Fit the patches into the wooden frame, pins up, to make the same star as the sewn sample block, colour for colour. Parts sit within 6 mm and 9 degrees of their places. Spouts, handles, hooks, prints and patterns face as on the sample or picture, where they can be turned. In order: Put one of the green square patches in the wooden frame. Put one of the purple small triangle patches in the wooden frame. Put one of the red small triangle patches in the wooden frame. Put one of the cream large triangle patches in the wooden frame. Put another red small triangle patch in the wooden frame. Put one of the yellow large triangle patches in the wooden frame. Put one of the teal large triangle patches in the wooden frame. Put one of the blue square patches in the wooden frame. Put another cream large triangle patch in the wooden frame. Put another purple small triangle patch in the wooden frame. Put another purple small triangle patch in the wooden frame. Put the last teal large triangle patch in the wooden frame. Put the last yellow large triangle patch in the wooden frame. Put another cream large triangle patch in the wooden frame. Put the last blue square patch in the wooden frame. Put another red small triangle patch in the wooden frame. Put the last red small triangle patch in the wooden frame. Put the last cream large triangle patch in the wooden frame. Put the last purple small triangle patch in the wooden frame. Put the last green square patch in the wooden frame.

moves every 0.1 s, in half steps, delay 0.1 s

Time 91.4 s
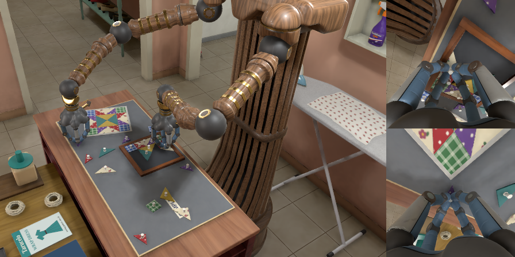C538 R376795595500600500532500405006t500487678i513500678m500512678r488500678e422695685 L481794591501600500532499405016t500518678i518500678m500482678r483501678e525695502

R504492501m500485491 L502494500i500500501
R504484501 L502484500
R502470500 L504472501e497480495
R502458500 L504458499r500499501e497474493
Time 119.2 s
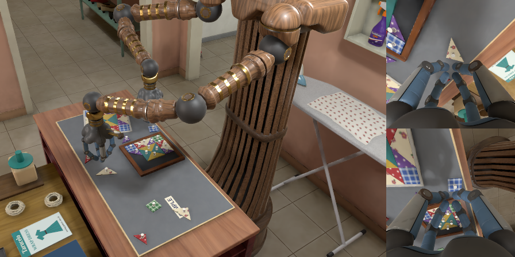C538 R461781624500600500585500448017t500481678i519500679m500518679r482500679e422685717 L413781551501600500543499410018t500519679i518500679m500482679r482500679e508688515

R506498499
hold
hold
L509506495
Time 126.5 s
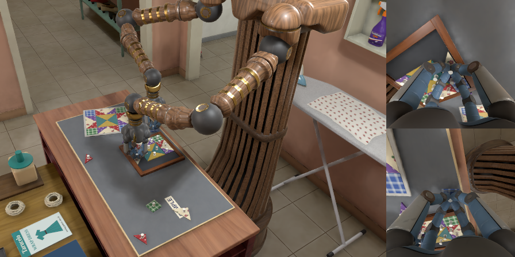C538 R464795628500600500588500453007t500486678i512500679m500512678r487499679e424692719 L449794571500600500433500425013t500517678i516500679m500484679r483500678e522690503

Rt500510495i484500490m500485491
L502496498
R504490501 L502488498
R502478500 L502478500e496482497
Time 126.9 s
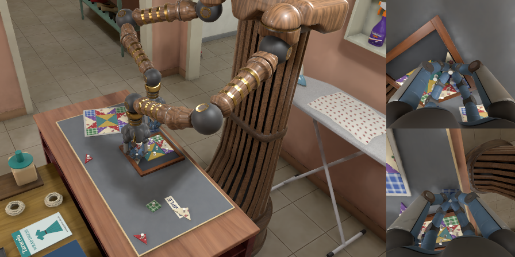C538 R464795628500600500588500453005t500487678i512500679m500512678r487499678e424692719 L449793570500600500433500425017t500518678i518500679m500482679r482500678e522690503

R502464498 L504464501
R504456499 L505454497500498500500
R507460493500498500500 L504460484500494500500
R511472483 L505472468500490500500
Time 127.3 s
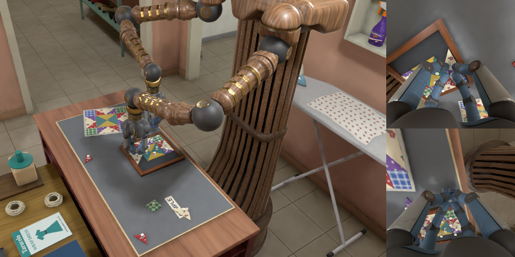C538 R464787628500600500588500453005t500487678i512500679m500512678r487499678e423688719 L450785570500600500434500425017t500518678i518500679m500482679r482500678e522685501

R517486470502496500500 L509486441500482500500
R523496457502494500500 L511494415500474500500
R529498444500492500500 L515496391500468500500e559494460
R534500438500490500500 L517496375500462500500e563488459
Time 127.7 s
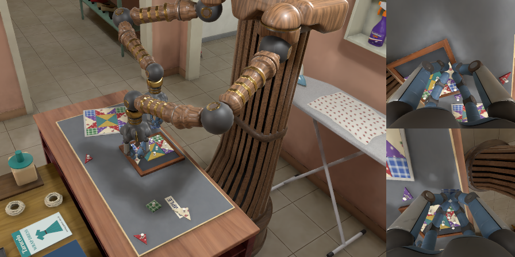C538 R468785621500600500590500456005t500487678i512500679m500512678r487499678e421688711 L451783555500600500447500415017t500518678i518500679m500482679r482500678e529684496

R534500436500490500500 L518496369500458500500e567494462
R534498434498490500500 L520496370500458500500e564498467
R534498436498490500500 L518496369498460500500
R534500436500488500500e503506417 L516496369498460500500
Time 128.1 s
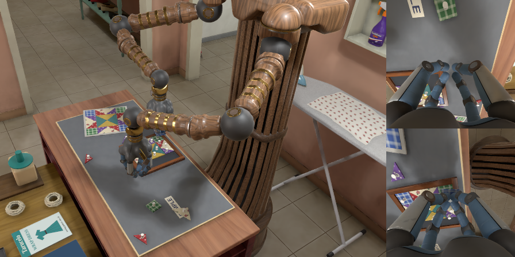C538 R475785606501600500593499463005t500487678i512500679m500512678r487499678e420691694 L455782526500600500476500403017t500518678i518500679m500482679r482500678e545682487

R534500436500488502500 L516496369500458500500
R534498436498490502500 L518496369498458500500e541498486
R534498438498490500500 L518496369498460500500e530498490
R531498440498490500500 L516494371498460500500e523498493
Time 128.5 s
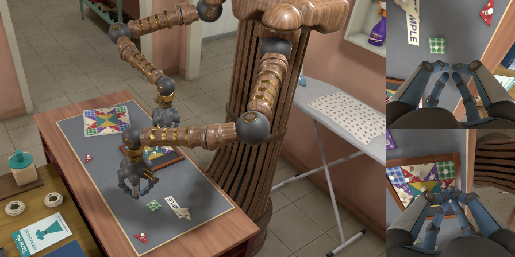C538 R482785592500600500596500471005t500487678i512500679m500512678r487499678e422693676 L458782497501600500507500400017t500518678i518500679m500482679r482500678e556682482

R531498442498492500500 L515494379498460500500e510504498
R529498446498492500500 L513494389498464500500e504506501
R523500457498492500500 L511496413498472502500e502506500
R519500471498494500500 L510496437498480502500e494504501
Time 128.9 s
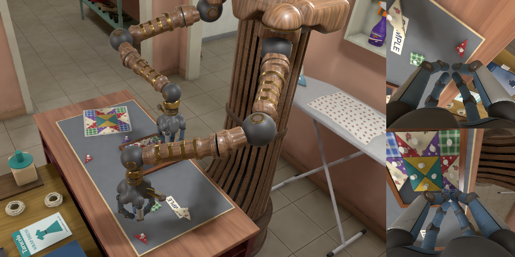C538 R488785578500600500598500478005t500487678i512500679m500512678r487499678e426694661 L461781470501600501535501406017t500518678i518500679m500482679r482500678e561682481

R510498485 L505496464498488500500
R505496495 L502494486498494500500
L500498500
hold
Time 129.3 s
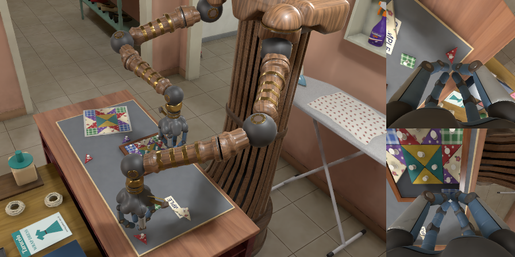C538 R490785575500600500598500480005t500487678i512500679m500512678r487499678e427694656 L462781462501600501543500410017t500518678i518500679m500482679r482500678e561682481

L502498502
hold
hold
hold
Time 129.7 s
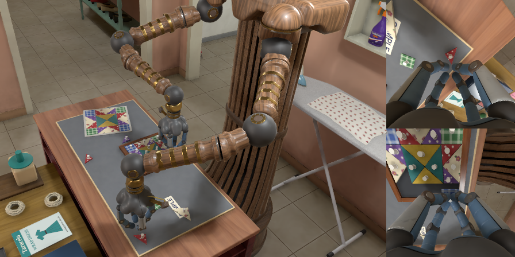C538 R490785575500600500598500480005t500487678i512500679m500512678r487499678e427694656 L462781462501600500543500410017t500518678i518500679m500482679r482500678e562682481

R499500504 L499496506
R497500506 L499496508
hold
hold
hold
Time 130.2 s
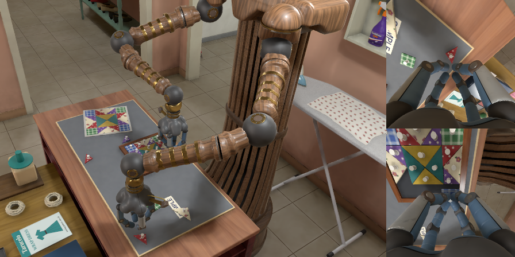C538 R490785575500600500598500480005t500487678i512500679m500512678r487499678e427694656 L462781463501600500543500410017t500518678i518500679m500482679r482500678e561682481

R502506502 L506504501
R502516502 L510514500
R501524504 L515524496
R501526504 L519530495
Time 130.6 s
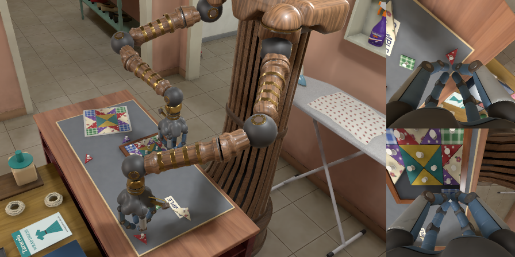C538 R490787575500600500598500480005t500487678i512500679m500512678r487499678e428696656 L463783462501600500543500410017t500518678i518500679m500482679r482500678e562683481

R502522502 L517534497
R502518502 L512536500
R501512504 L508532501e489516506
R501508504 L504526501
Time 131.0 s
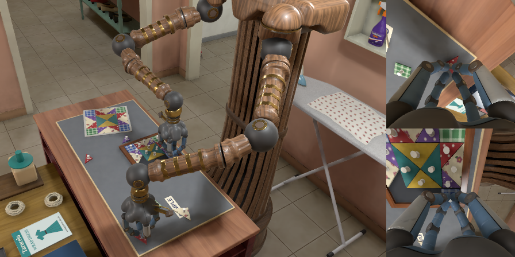C538 R490792575500600500598500480005t500487678i512500679m500512678r487499678e429699656 L466792461501600500543500410017t500518678i518500679m500482679r482500678e564688481

R501504504 L500516502
R501502506t499510494i485499491m501486491 L499508504
R503500507 L501502504
R503498507
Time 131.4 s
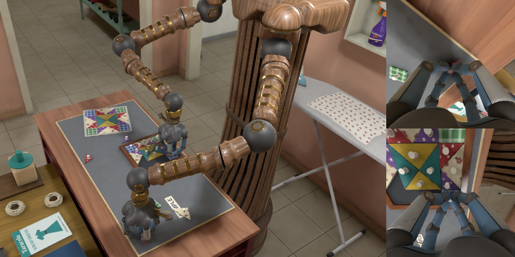C538 R490794576500600500598500480005t500487678i512500679m500512678r487500678e429699657 L466795461501600500543500410017t500518678i518500679m500482679r482500678e563689482

hold
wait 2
Rt500505497i492500496m500493496r508500496 Lt500496500i495500500m500505500r504500500
Rt500499500i499500500m500499500r501500500
Ri501500500m500501500r499500500 Lt500496500i495500500m500505500r504500500
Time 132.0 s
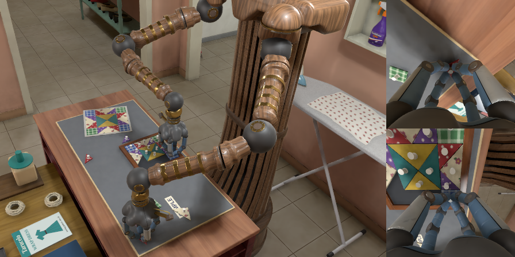C538 R491793576500600500598500480006t500487678i512500679m500512678r487500678e429699657 L466795461501600500543500410016t500517678i518500679m500482679r482500679e563689482

Rt500499500i502500500m500501500r498500500 Lt500496500i494500499m500506499r505500500
Rt500498499i502500499m500502499r498500499 Lt500496500i494500499m500506499r505500500
Rt500498499i502500499m500502499r498500499 Lt500499500i498500499m500503499r501500499
Rt500498500m500502500 Lt500496497i492500495m500508495r507500495
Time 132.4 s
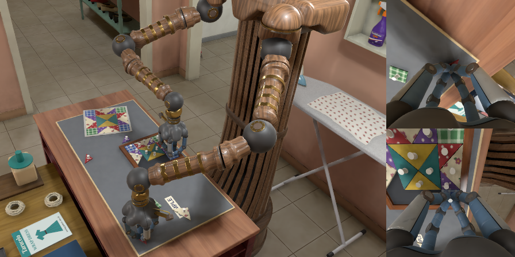C538 R491793576500600500598500480010t500485678i514500679m500514678r485500679e429699657 L466795461501600500543500410008t500513679i513500680m500486680r486500680e563689482

Ri504500500m500503500r498500500 Lt500491494i486500491m500514491r513500491
Rt500499501m500503501r498500501 Lt500489493i483499489m500517489r516500490
hold
R502494502 L502492502
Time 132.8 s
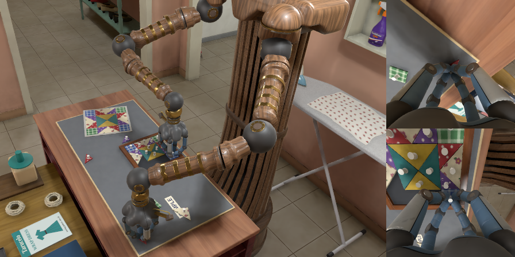C538 R491793576500600500598500480015t500483678i517500678m500517678r483500678e429699657 L466795461501600500543500410005t500513678i512501679m500488679r487500678e563689482

R502484502t500499500 L502482502i485500491
R502472502e497482493 L502470502
R499458504e493472495 L501456504
R495456503 L500454510500498500500
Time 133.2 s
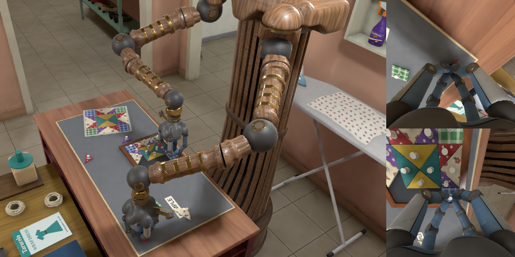C538 R491790576500600500598500480017t500482678i519500679m500518679r482500679e428697656 L467792461501600500543500410005t500512678i512501678m500488679r487500678e564688481

R486466502502502500500 L503464521
R468480497502506500500 L506480539500496500500
R450490494500512500500 L507490560500494500500
R428496493500516500500 L511496585500492500500e504500499
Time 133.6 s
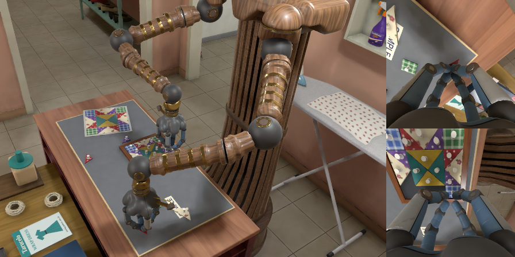C538 R487783576500600500597500478017t500481678i519500679m500518679r482500679e426693658 L467785465500600500544500410005t500513678i512501678m500488679r487500678e567684480

R410498490500518500500 L514498607500490500500e504498499
R399496488498522500500 L516498620500488500500e502504500
R393496488498524500500 L517498624500488498500e495512503
R391496487500524500500 L517498626502488498500e491514505
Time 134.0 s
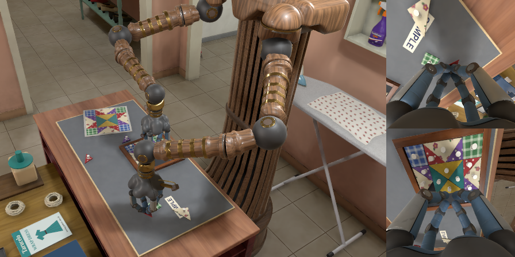C538 R468783573501600500593499464017t500481678i519500679m500518679r482500679e424691665 L470785487500600499551499414005t500513678i512501678m500488679r487500678e570683479

R391496487500522502500 L517500628502486500500e485514506
R393496488500522502500 L517500628502486500500e476518509
R393496488500524502500 L517498628502488498500e470522512
R393496488500524502500 L517498628502488498500e463526515
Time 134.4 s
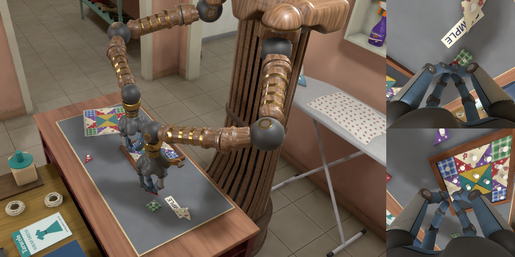C538 R444782569501600501586499448017t500481678i519500679m500518679r482500679e422690669 L473785514500600499560499420005t500513678i512501678m500488679r487500678e568686480

R393496488498524502500 L517498628500488498500e457528518
R393496488498524502500 L517500626500488500500e452530521
R393496488500522502500 L517500626502486500500e450532525
R399496488500522502500 L518498620502488498500
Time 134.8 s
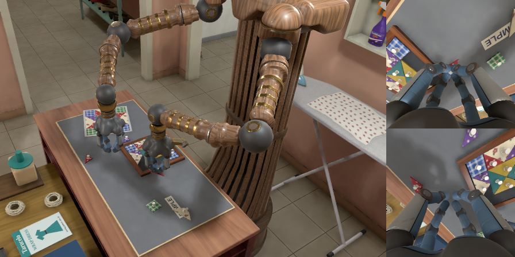C538 R420781566501600500575499433017t500481678i519500679m500518679r482500679e422689668 L477785542500600499567499426005t500513678i512501678m500488679r487500678e559691483

R409496488500520502500 L515498612502490498500
R423498490499516504500e509498467 L514498593500490500500
R442498493497512504500e506494473 L511498573500492500500
R464496497498508502500 L507498546
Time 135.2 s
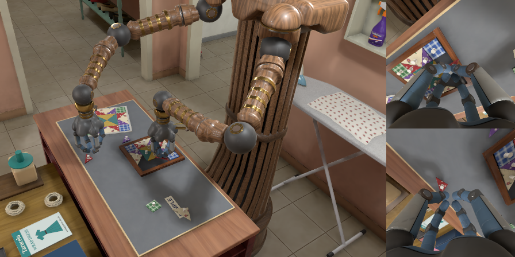C538 R399781563501600501564500423017t500481678i519500679m500518679r482500679e424688662 L480785566501600499573499432005t500513678i512501678m500488679r487500678e548698490

R484496500500504502500 L504500525
R496498499 L502500510502500500500
hold
L502498500
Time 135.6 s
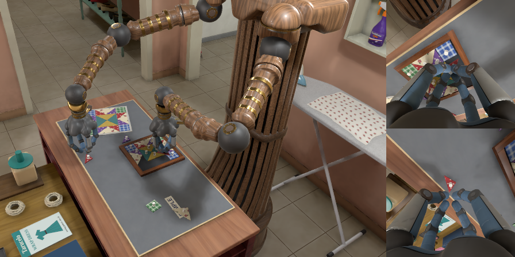C538 R393781563501600500561500420017t500481678i519500679m500518679r482500679e424687660 L481785573501600500575499433005t500513678i512501678m500488679r487500678e545701492

hold
Lm501515491
hold
hold
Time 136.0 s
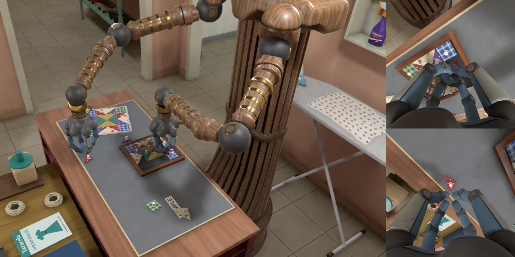C538 R393781562500600500561500421017t500481678i519500679m500518679r482500679e424687660 L481785572501600500575500433005t500513678i512501678m500488679r487500678e545701492

L502500498
hold
hold
hold
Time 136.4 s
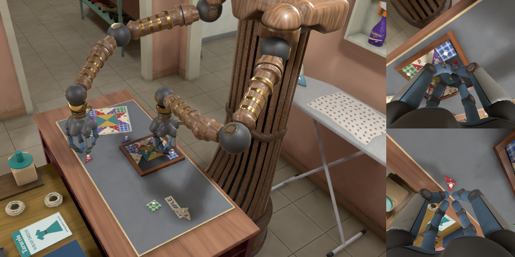C538 R393781562500600500561500421017t500481678i519500679m500518679r482500679e424687660 L481785572501600500575500433005t500513678i512501678m500488679r487500678e546701492

R505504507500502500500 L502508502
R504514511 L502516502
R505524517 L502524500
R505530521 L500526500
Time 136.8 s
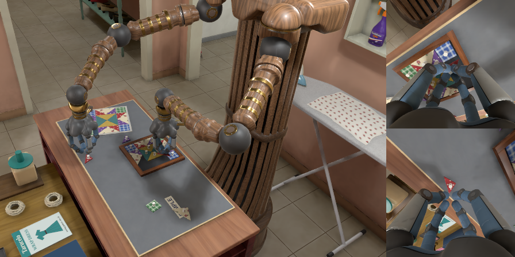C538 R393782563500600500560500420017t500481678i519500679m500518679r482500679e424688661 L481787572501600500575500433005t500513678i512501678m500488679r487500678e546702492

R503536519 L502524502
R502538514 L502520502
R505534509 L502512502
R503524505 L502506502
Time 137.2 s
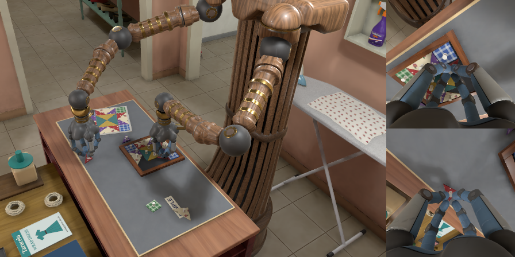C538 R394791567500600500560500420017t500481678i519500679m500518679r482500679e425693664 L481792572501600500575500433005t500513678i512501678m500488679r487500678e546705493

R502516502 L504504503
R502510500 L503502505
R502504500
Re502496490 L501498504t500489493
